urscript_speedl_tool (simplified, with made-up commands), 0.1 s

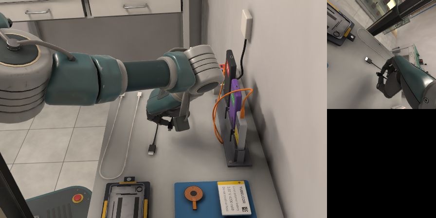R -12 537 606, 22 93 29, -94 11 34, 0, tips 18 36 106, 19 57 108, 7 43 64, -9 40 58, -21 40 52. Base. Camera 597, -4 63 78, 100 6 0

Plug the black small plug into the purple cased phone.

speedl(in_tool([-0.127, -0.038, -0.056, 0.36, -0.79, 0.39]), a=5)
rq_move(255)
set_thumb([0.000, 0.000, 0.000])
set_index([0.000, 0.000, 0.000])
set_middle([0.000, 0.010, -0.008])
set_ring([-0.009, 0.007, -0.009])
set_little([0.000, 0.000, 0.000])
set_base([0.000, 0.000, 0.00])
